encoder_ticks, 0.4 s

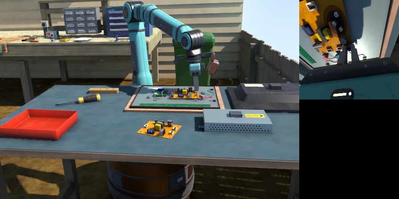R joints -38 -14 121 5 70 -53, 407 292 894, 0 10 -99, -100 2 0, 12. Base. Camera 1706 240 1296, -93 -12 -33, -12 99 -4
1617,1885,3420,2102,2843,1450,12,0,0,2048

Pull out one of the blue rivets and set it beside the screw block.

1665,1843,3383,2099,2930,1410,0,0,0,2048
